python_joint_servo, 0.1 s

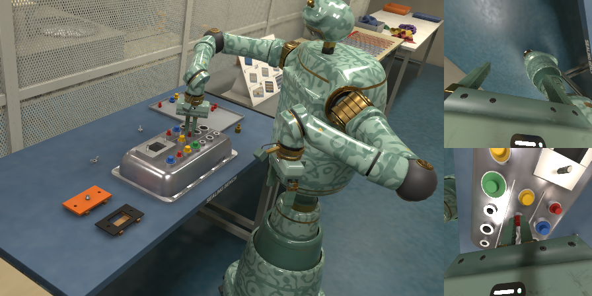R joints 95 35 -101 108 -122 95 -33, 434 -132 115, 0 0 -100, 98 -20 0, 10. L joints 136 94 -121 136 137 -122 85, 293 382 211, 0 0 -100, 0 -100 0, 110. Torso joints 365. Base. Camera 729 1236 839, -26 -84 -48, -97 21 15
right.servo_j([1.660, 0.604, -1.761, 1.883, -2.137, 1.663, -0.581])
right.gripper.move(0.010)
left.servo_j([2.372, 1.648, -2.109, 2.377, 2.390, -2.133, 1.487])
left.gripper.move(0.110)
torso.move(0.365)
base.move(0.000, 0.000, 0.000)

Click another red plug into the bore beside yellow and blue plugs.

right.servo_j([1.664, 0.603, -1.760, 1.883, -2.132, 1.667, -0.585])
right.gripper.move(0.000)
left.servo_j([2.372, 1.649, -2.110, 2.377, 2.389, -2.133, 1.486])
